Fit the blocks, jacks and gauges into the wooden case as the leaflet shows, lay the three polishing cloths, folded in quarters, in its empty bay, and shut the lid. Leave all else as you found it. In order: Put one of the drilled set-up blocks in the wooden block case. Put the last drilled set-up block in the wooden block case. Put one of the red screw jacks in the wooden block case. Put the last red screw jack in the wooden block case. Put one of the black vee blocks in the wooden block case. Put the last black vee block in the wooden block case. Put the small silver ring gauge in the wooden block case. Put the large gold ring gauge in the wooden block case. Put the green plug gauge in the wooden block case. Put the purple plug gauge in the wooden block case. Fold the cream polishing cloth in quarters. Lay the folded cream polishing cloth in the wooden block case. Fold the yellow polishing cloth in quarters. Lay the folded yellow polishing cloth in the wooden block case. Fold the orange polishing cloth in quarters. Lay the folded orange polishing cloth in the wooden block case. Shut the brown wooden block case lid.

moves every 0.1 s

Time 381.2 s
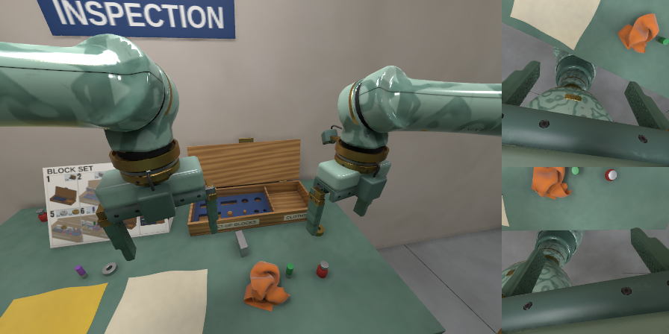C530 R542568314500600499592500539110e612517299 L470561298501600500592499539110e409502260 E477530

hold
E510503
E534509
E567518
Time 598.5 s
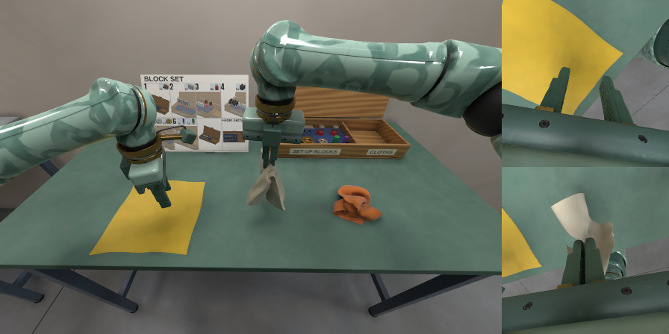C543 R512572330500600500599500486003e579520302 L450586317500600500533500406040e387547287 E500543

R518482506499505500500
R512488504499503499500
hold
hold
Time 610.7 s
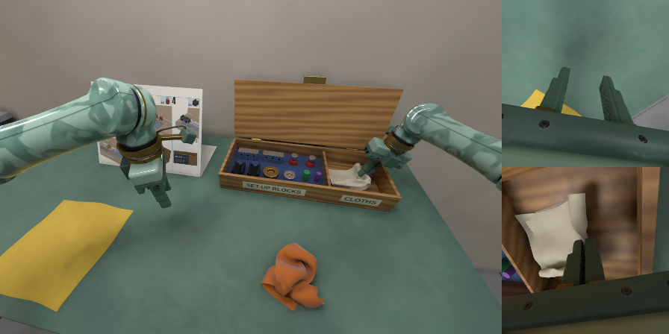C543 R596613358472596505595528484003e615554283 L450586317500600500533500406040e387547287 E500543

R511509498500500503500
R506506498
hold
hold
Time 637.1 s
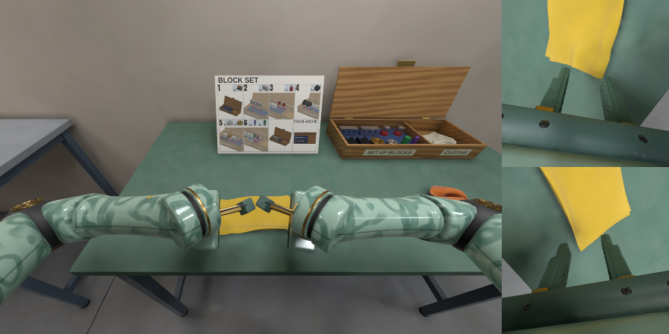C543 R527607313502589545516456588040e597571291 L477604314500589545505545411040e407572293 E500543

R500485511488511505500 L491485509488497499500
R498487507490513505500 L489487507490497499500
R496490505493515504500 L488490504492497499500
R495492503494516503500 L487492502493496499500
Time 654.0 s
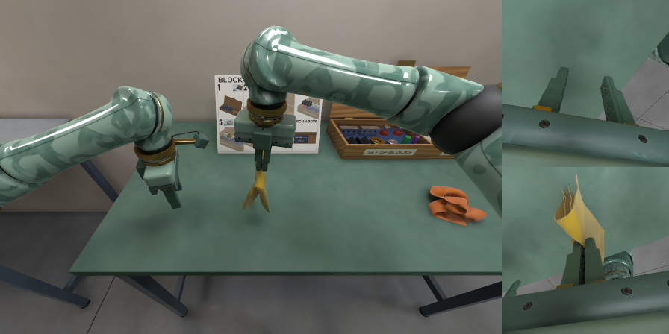C543 R508575329500600500598500481003e575530305 L455589320499600501525501403043e392553290 E500543

hold
hold
hold
hold
hold
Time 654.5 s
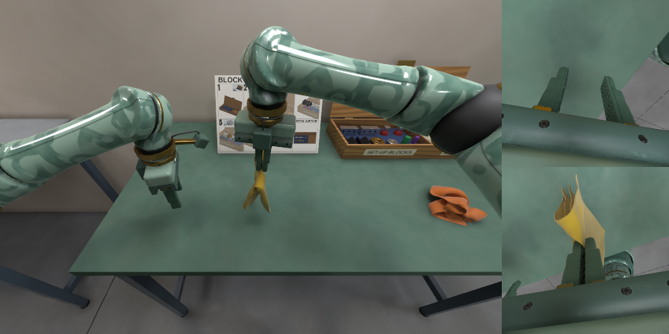C543 R508575329500600500598500481003e575530305 L455589320499600501525501403043e392553290 E500543

R505486500
R509475500
R507481499500500499500
hold
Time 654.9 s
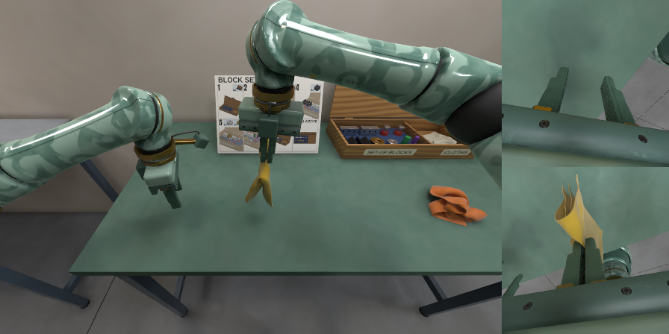C543 R510568329499600500598501481003e576525304 L455589320499600501525501403043e392553290 E500543

hold
hold
L500499499
hold
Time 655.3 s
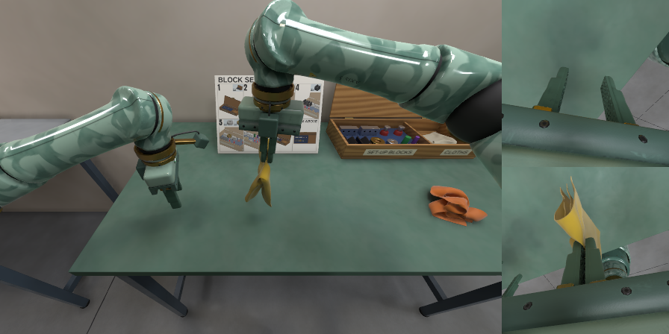C543 R510568329500600500598500481003e576525304 L455589320499600501525501403043e392553290 E500543

B500499500
B501494501
B503487502
B504480504
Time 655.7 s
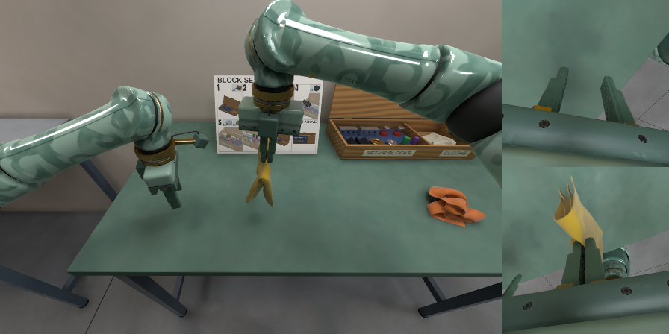C543 R510568329501600500598499481003e577525304 L455589320500600501525501403043e393553290 E500543

B505473505
B507467506
B508461506
B510455507
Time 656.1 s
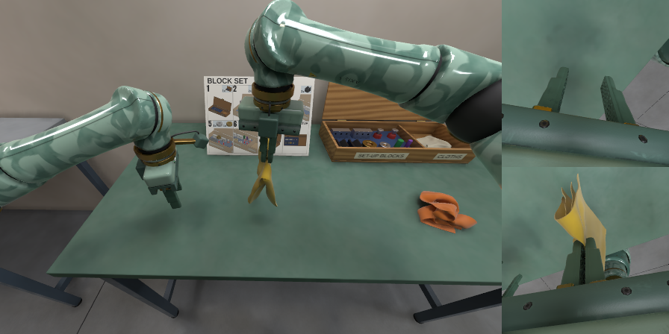C543 R510568329501600500598499481003e579525305 L455589320500600501525501403043e395553290 E500543

B511450509
B512444510
B512441510
B513437511
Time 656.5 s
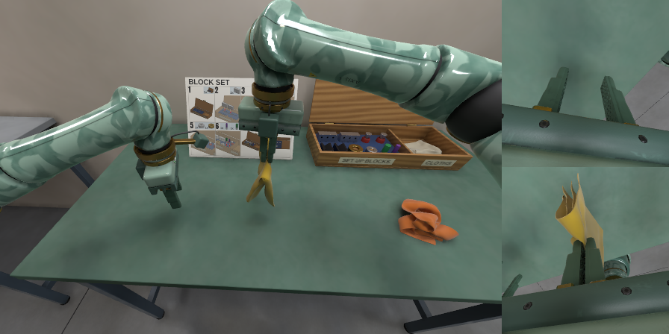C543 R510568329500600500598500481003e577525304 L455589320500600501525501403043e393553290 E500543

B514434511
B515432512
B515431512
B515430512
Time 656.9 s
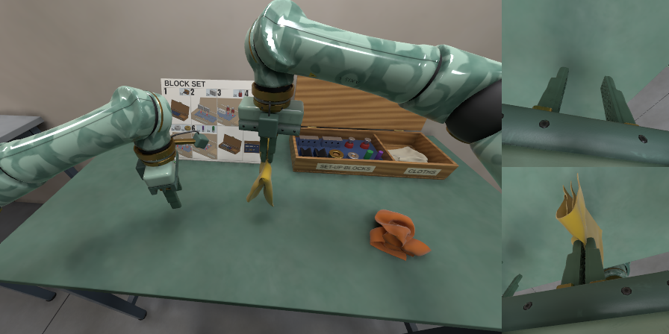C543 R510568329500600500598500481003e576525304 L455589320499600501525501403043e392553290 E500543

B515428512
B515430512
B515430512
B514432512
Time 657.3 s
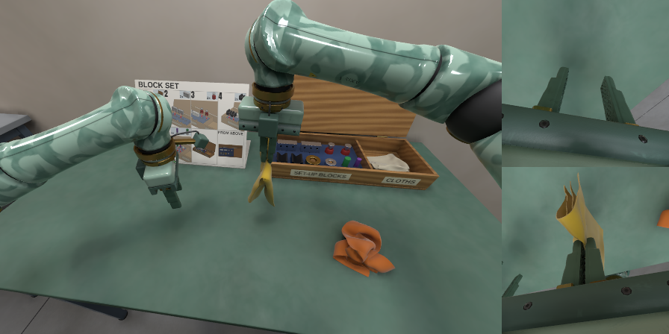C543 R510568329500600500598500481003e576525304 L455589320500600501525501403043e392553290 E500543

B514435511
B513438510
B512442510
B511446510
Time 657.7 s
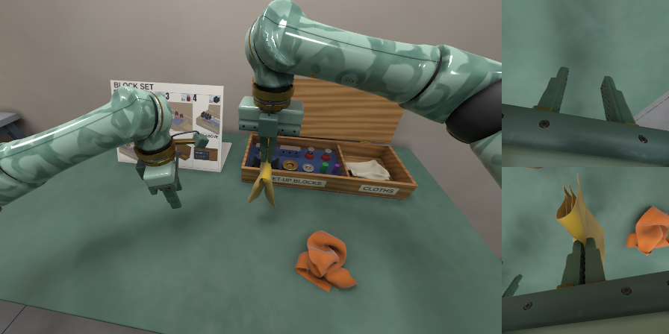C543 R510568329500600500598500481003e576525304 L455589320499600501525501403043e392553290 E500543

B510452508
B509457507
B508463506
B507468506
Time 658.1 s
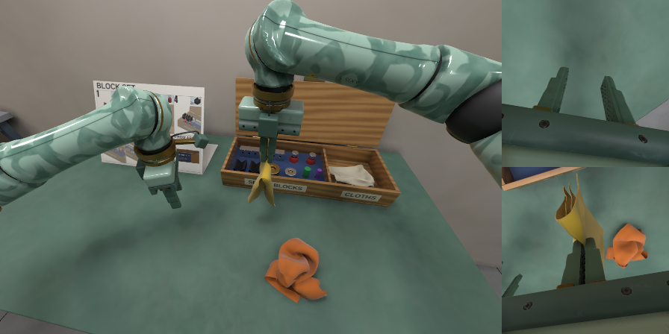C543 R510568329500600500598500481003e576525304 L455589320499600501525501403043e392553290 E500543

B505475505
B503482503
B502490501
R498499499
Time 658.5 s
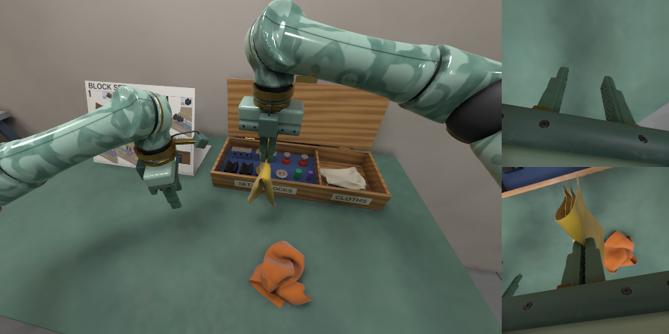C543 R510568329500600500598500481003e576525304 L455589320499600501525501403043e392553290 E500543

hold
hold
hold
hold
